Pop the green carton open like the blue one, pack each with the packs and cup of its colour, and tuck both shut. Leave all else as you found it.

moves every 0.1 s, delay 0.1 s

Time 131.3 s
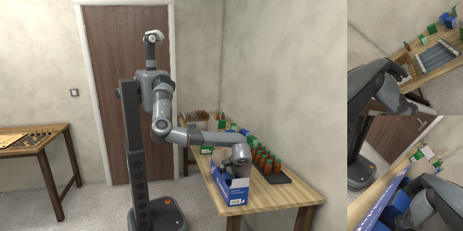C519 R564647440514599502484500599045t516514624i526576624m506575625r485575621e481578428 L474597675500600500404500472066t517495624i527413625m506412624r484411621e381573618

R494459508501499501500t500493500i501508501m500509500r499509500
R490456515t500489500i501513501m500514500r499514500e487484493
R489456524501499502500t500488500i501514500m500515499r499515500e487484494
R489460533501499502500m500509499e491489496
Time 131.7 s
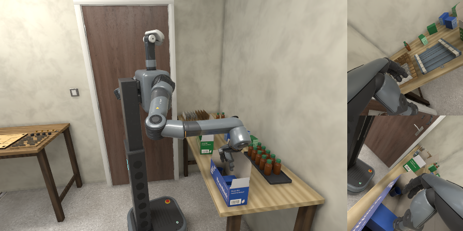C519 R561629445513599503483499599065t516506624i527587625m506587625r484587621e476572425 L474597675500600500404500472066t517495624i527413625m506412624r484411621e381572619

R492464540502499502500e496495498
R496468544502499502500e503496498
R501473547501498502500t501500500e511498498
R505478550e518498498
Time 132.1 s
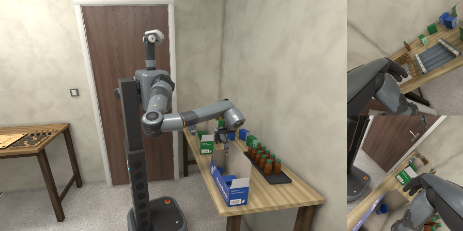C519 R558614463510599505481497598077t516500624i528593625m506593624r483593621e474568424 L473597676500600500404500472066t517495624i527413625m506412624r484411621e381572618

R507482551502499501500e524498498
R509485552502499501500e529496498
R512489553
R514492553501499500500
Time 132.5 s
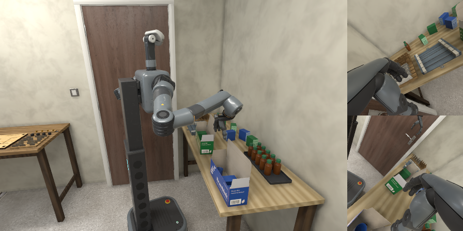C519 R561606485508599506479496598077t517500624i528593625m506593624r483594621e484567423 L474597675500600500404500472066t517495624i527413625m506412624r484411621e381573618

R516495553
R517498553501499500500
R518500553
R520501553501499499500
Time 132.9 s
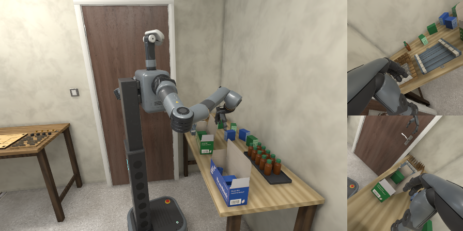C519 R568604508507600506478496597077t517500624i528593625m506593624r483594621e503564425 L474597676500600500404500472066t517495624i527413625m506412624r484411621e381572618

R521503552
R521505552
R522507552500499499500
R522509552
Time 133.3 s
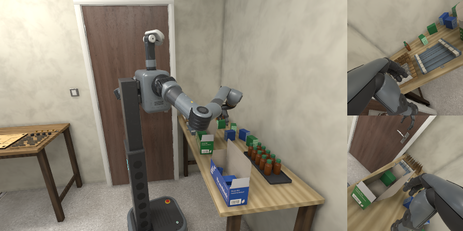C519 R577606531507600506477495597077t517500624i528593625m506593624r483594621e524567435 L474597676500600500404500472066t517495624i527413625m506412624r484411621e381572618

R523511552
R523512551500499498500
R523513550
R523516549500499498500
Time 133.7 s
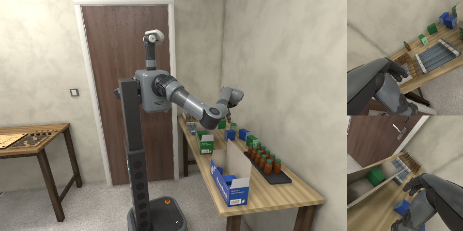C519 R588610552508600506476496597077t517500624i528593625m506593624r483594621e539574454 L474597676500600500404500472066t517495624i527413625m506412624r484411621e381572618

R523519548499499498500
R523522546
R522526545499500497500
R521530542
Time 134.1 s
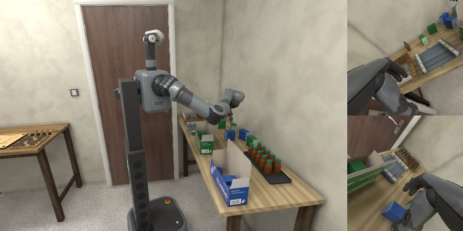C519 R598619572509600504475498597077t517500624i528593625m506593624r483594621e548577475 L474597676500600500404500472066t517495624i527413625m506412624r484411621e381572618

R518538535499499498500
R514543528499499498500
R509542518
R505535508
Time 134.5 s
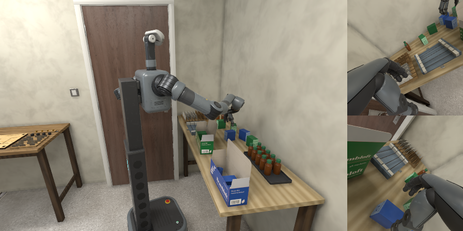C519 R606635587510599503475500597077t517500624i528593625m506593624r483594621e550578496 L474598676500600500404500472066t517495624i527413625m506412624r484411621e381572618

R502521501
hold
hold
hold
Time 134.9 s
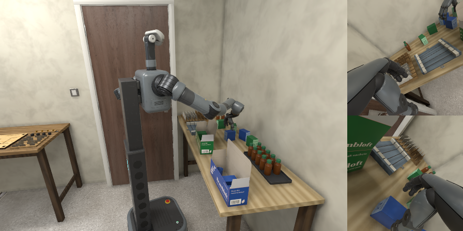C519 R606642587511599503475500597077t517500624i528593625m506593624r483594621e549579502 L474597676500600500404500472066t517495624i527413625m506412624r484411621e381572618

R501510500t500502500i500497500m500497500r500498500
R502518500t500508500i499492500m500491500r501493500
R502520500t500511500i499488500m500488500r501489500
R501518500t500511500i499488500m500488500r501489500
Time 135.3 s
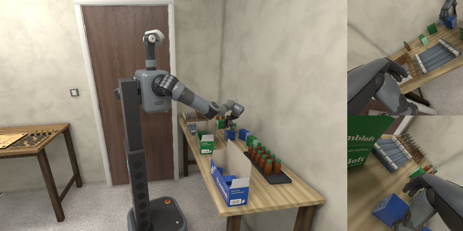C519 R607647587511599503475500597066t517505624i527587625m506587624r484589621e548579504 L474598676500600500404500472066t517495624i527413625m506412624r484411621e381572618

R500517500t500510500i499488500m500488500r501489500
R499515500t500510500i499488500m500488500r501488500
R500509500t500509500i499489500m500489500r501488500
Rt500500499i500499500m500500499r501494500
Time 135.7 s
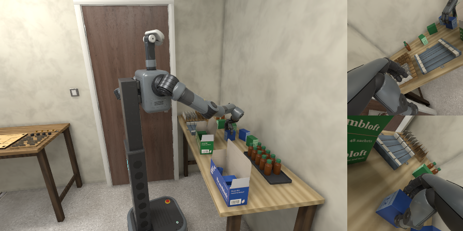C519 R607654588511599503475500597042t517515624i526573625m506573625r485574621e547580508 L474597676500600500404500472066t517495624i527413625m506412624r484411621e381572618

Rt501507499i500498499m500501499r500498499
Rt501515498i500496498m500500499r500497499
Rt501516498i500494499m500497500r500498499
R500501499t501517498i499491499m500495500
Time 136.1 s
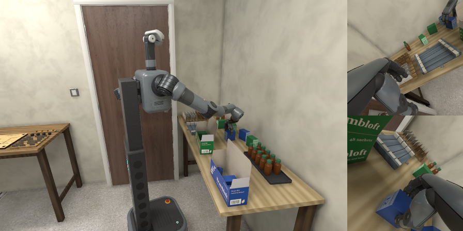C519 R607654588512599503475500597041t517515623i526573624m506574624r485572621e547580509 L474597676500600500404500472066t517495624i527413625m506412624r484411621e381572618

Rm500494499
R500500500m500495499
R500492499
R501480498
R502465492500501500500
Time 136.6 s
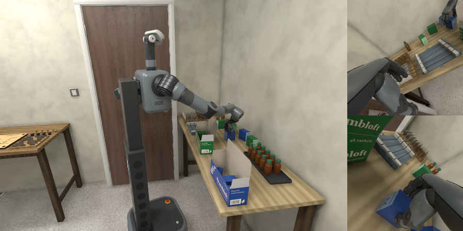C519 R607653588511599503475500597040t517516624i526572625m506573625r485572621e547580508 L474598676500600500404500472066t517495624i527413625m506412624r484411621e381572618

R502455484
R502455472500502501500e508493460
R500460463500502503500e505493456
R497467457500502503500e501495455
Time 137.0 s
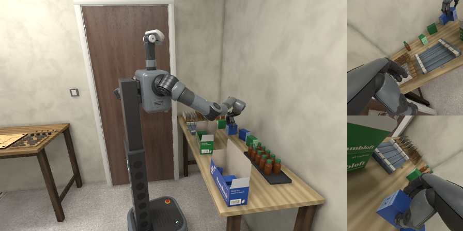C519 R608636581512599503477500597040t517516624i526573625m506573625r485572621e550579494 L474598676500600500404500472066t517495624i527413625m506412624r484411621e381572618

R494470455500502503500
R490474453500501503500
R485476453500501503500
R481478453500502503500
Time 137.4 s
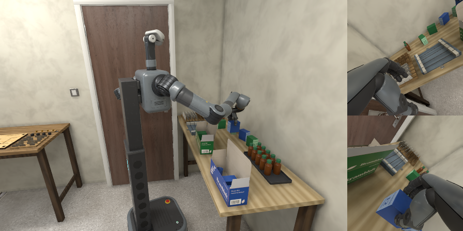C519 R605622562508600503479499598040t517516624i526573625m506573625r485572621e548577474 L474597676500600500404500472066t517495624i527413625m506412624r484411621e381572618

R479479454500502503500
R476481454500501503500
R474482455500501503500
R471484456
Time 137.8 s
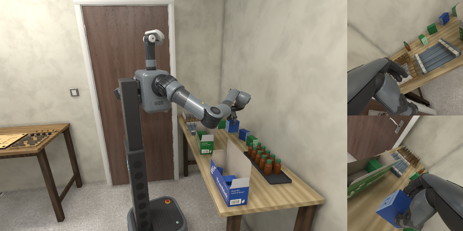C519 R595613542505600503481498598040t517516624i526573625m506573625r485572621e539573453 L474597676500600500404500472066t517495624i527413625m506412624r484411621e381572618

R469485457500501502500
R468486457500501502500
R468488457
R467490457499501501500
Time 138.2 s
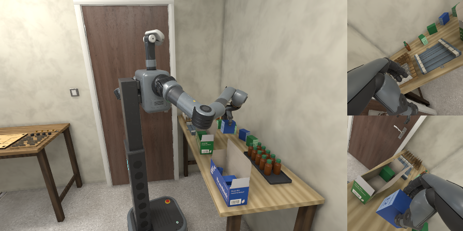C519 R581607523503600503483498598040t517516624i526572625m506573625r485572621e525565435 L474597676500600500404500472066t517495624i527413625m506412624r484411621e381572618

R467491457
R467494457500501501500
R468497456
R471500452500501500500
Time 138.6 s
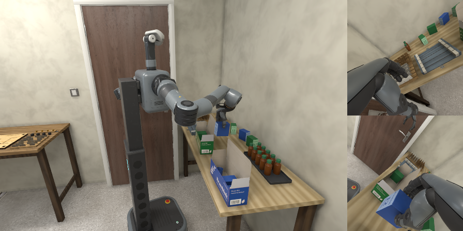C519 R566603505503600502484498599040t517516624i526572625m506573625r485572621e505557423 L474597676500600500404500472066t517495624i527413625m506412624r484411621e381572618

R474504450500501499500
R480510449499501498500
R487515449499501498500
R496520450500501498500
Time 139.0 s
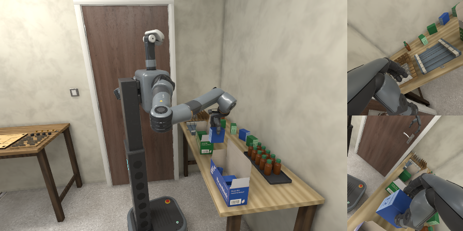C519 R554605485505600502484499599040t517516624i526572625m506573625r485572621e480562421 L474597675500600500404500472066t517495624i527413625m506412624r484411621e381572618

R504524450500501497500
R513528453499502497500e494503502
R518529458499502497500e505502500
R519525467
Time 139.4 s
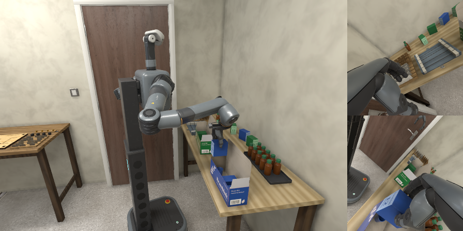C519 R555615464509600502486499599040t517516624i526573625m506573625r485572621e471565423 L474597676500600500404500472066t517495624i527413625m506412624r484411621e381572618

R517519477500501498500
R510510488
hold
Rt502517498r500498500
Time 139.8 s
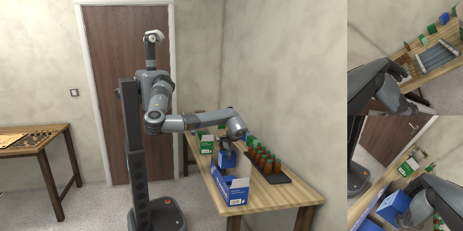C519 R562624453512599502487499599040t517516624i526572625m506573625r485572621e475567423 L474597675500600500404500472066t517495624i527413625m506412624r484411621e381573618

hold
hold
hold
R501511501499498500500
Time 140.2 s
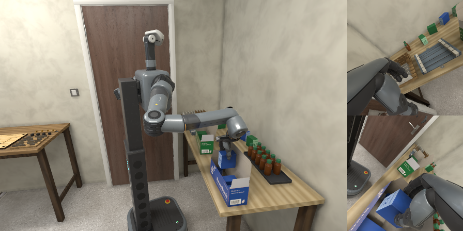C519 R561623453512599502487500599040t517516624i526573625m506573625r485573621e475567423 L473597676500600500404500472066t517495624i527413625m506412624r484411621e381573618

R500523502499497500500
R500529502
R500530501
R500529498
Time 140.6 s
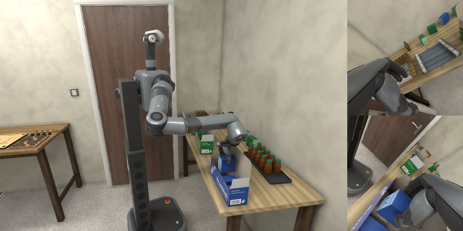C519 R562632454512599501485500599040t517516624i526573625m506573625r485573621e477569424 L474597676500600500404500472066t517495624i527413625m506412624r484411621e381573618

R500525494
R501517489500500500500
R502510485
R503504483
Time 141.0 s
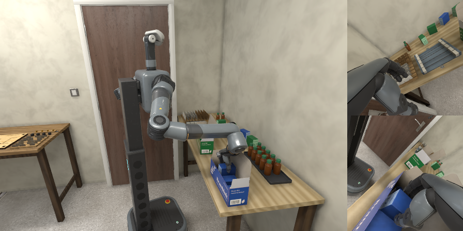C519 R562643451512599501485500599040t517516624i526573625m506573625r485573621e478573425 L474597676500600500404500472066t517495624i527413625m506412624r484411621e381573618

R502501483
R501499489
R500499498
R499498508e500497499
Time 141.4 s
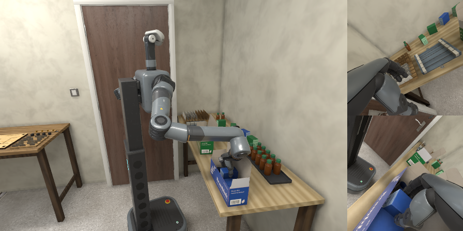C519 R563644445512599502485500599040t518516624i526573625m506573625r485573621e480573425 L474597675500600500404500472066t517495624i527413625m506412624r484411621e381573618

R498499516e499497499
R497503520
R496509520
R497514518
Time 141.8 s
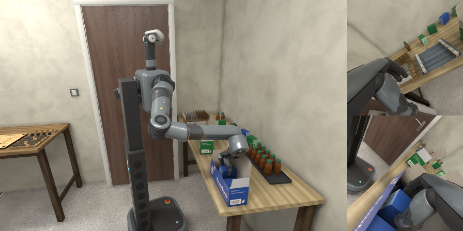C519 R562644450512599501485501599040t518516624i526573625m506573625r485573621e479572425 L474597676500600500404500472066t517495624i527413625m506412624r484411621e381572618

R498516516t500516497
R497510516
R497504518
R497500519
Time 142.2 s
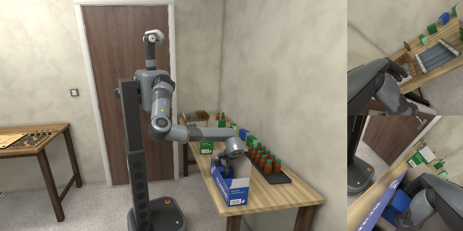C519 R561650458512599501485501599040t517516624i526573625m506573625r485573621e479575427 L474597675500600500404500472066t517495624i527413625m506412624r484411621e381572618

R497499518
R498499511
R500500502
R502500490
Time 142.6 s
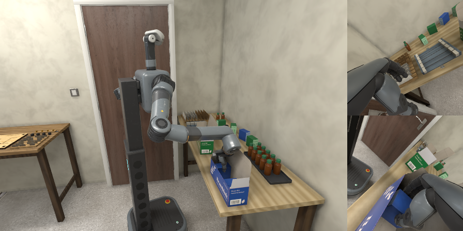C519 R560650464512599501485501599040t517516624i526573625m506573625r485573621e479576427 L474598676500600500404500472066t517495624i527413625m506412624r484411621e381572618

R503500479
R503499474
R503500476
R503504482
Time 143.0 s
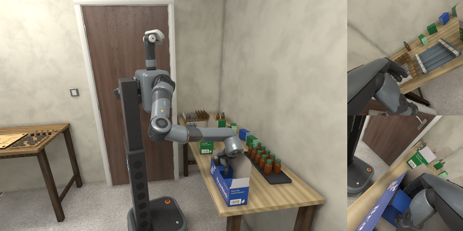C519 R561650457512599501485500599040t517516624i526573625m506573625r485573621e479576427 L474597675500600500404500472066t517495624i527413625m506412624r484411621e381572618

R502508490
R500506496
hold
hold
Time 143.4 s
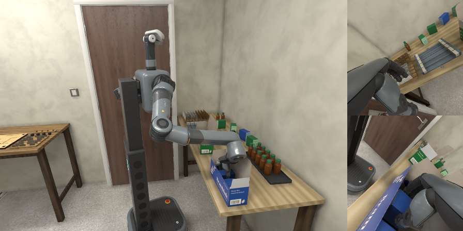C519 R562653452512599502485500599040t517516624i526573625m506573625r485573622e480576427 L474597675500600500404500472066t517495624i527413625m506412624r484411621e381572618

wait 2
Rt501508499i500495499m500497499r500499500
R501497499t501500500i500499500m500499500r500499500
R500490499t500499500i500501500m500501500r500501500
R500481500t500499500i500502500m500502500r500502500
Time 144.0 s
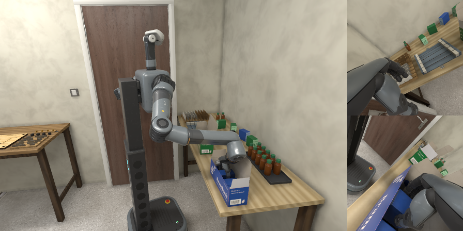C519 R562652452512599501485501599042t517515624i526573625m506573625r485573622e480576427 L474597676500600500404500472066t517495624i527413625m506412624r484411621e381572618

R500471500t499499500i500503500m500503500r500503500
R499463500t500498500i500503500m500503500r500503500
R495456498500502501500t500493500i501509500m500509500r499510500e489482492
R491451498501505501500t500489500i501513500m500513500r499514500e483481493
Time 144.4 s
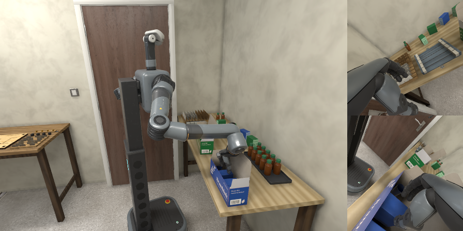C519 R562640452512599501485501599047t517513624i526576625m506576625r485576622e478572425 L474597676500600500404500472066t517495624i527413625m506412624r484411621e381572618

R487450501502510501500t500487500i501515500m500515500r499515499e475484496
R485452505502515502500t500493500r499510499
R491456513502517502500
R500463523502518502500i500501499e486505505
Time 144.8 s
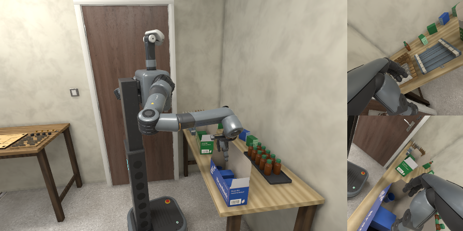C519 R557619452511599501499499600076t517500624i528592625m506592625r483592621e468565423 L474597675500600500404500472066t517495624i527413625m506412624r484411621e381572618

R510470531502519502500e496513506
R518475536502520501500e506509502
R524479540502519500500
R528483542502518500500
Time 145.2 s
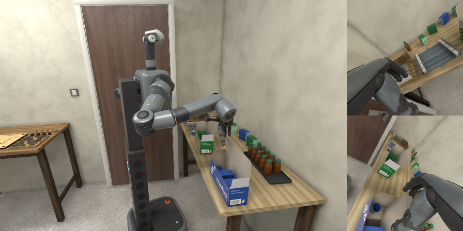C519 R560605465509600501527497596077t517500624i528593624m506593625r483594621e466567425 L474598676500600500404500472066t517495624i527413625m506412624r484411621e381572618

R531487544501517499500
R533490545501516499500
R534494544501515498500
R535496544501515498500
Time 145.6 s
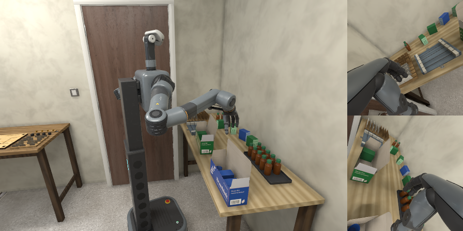C519 R573599484509600500551495586077t517500624i528593624m506593625r483594621e480565422 L473597676500600500404500472066t517495624i527413625m506412624r484411621e381573618

R535499544501514498500
R536501544501513498500
R537504543501513497500
R537506543501513497500
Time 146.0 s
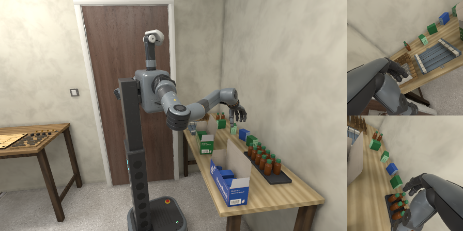C519 R589598502511599499568494573077t517500624i528593624m506593625r483594621e503561423 L474597675500600500404500472066t517495624i527413625m506412624r484411621e381573618

R537509542501512497500e547523531
R537511542501511497500e542533539
R536514542501511497500
R535516541501511497500
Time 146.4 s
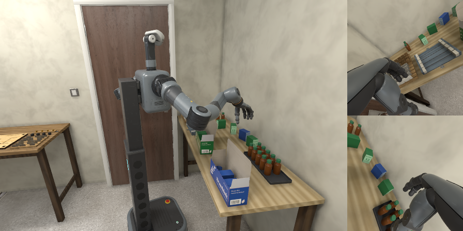C519 R605601520514599498580490559077t517500624i528593624m506593625r483594621e524568436 L474597675500600500404500472066t517495624i527413625m506412624r484411621e381573618

R535520540500510497500
R534523539500510496500
R533527538500510496500
R531531536501509496500
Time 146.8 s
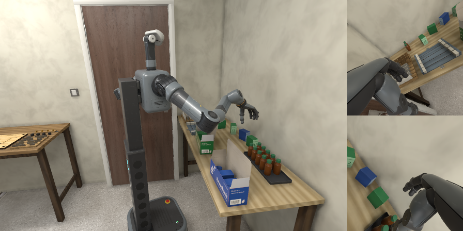C519 R621609537517598496588486545077t517500624i528593624m506593625r483594621e537579457 L474597676500600500404500472066t517495624i527413625m506412624r484411621e381572618

R529536533501508496500
R526541530500508496500
R521546525500507496500
R517549519500506496500
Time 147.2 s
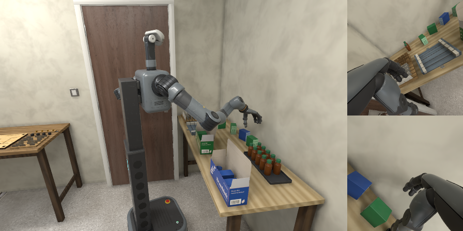C519 R635623551521598495593482532077t517500624i528593624m506593625r483594621e542586477 L474597676500600500404500472066t517495624i527413625m506412624r484411621e381572618

R510545512500504497500
R505536506500502498500e497504519
R501522501500501499500
hold
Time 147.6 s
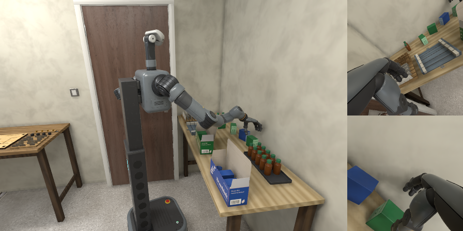C519 R640641557524597494594478526077t517500624i528593624m506593625r483594621e542589490 L474598676500600500404500472066t517495624i527413625m506412624r484411621e381572618

hold
hold
hold
hold
R501501499
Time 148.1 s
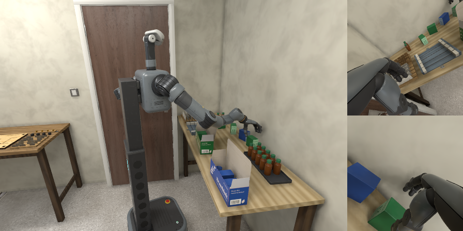C519 R640643557525597494594478526077t517500624i528593624m506593625r483594621e541589491 L474598676500600500404500472066t517495624i527413625m506412624r484411621e381572618

hold
hold
hold
Re503497497
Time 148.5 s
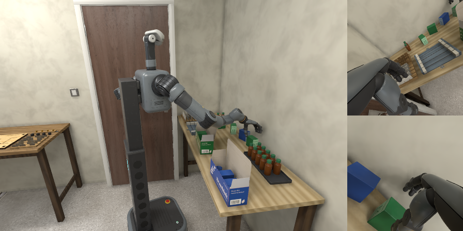C519 R640643557525597494594478526077t517500624i528593624m506593625r483594621e541589491 L474597676500600500404500472066t517495624i527413625m506412624r484411621e381572618

Re509491493
Re512485491
Re513483492
R499500500e513482493
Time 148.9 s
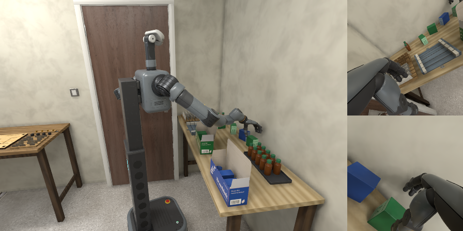C519 R640643557525597494594477526077t517500624i528593624m506593625r483594621e544586489 L474597676500600500404500472066t517495624i527413625m506412624r484411621e381572618

Re512482494
R500500500
R500500499e505494499
hold
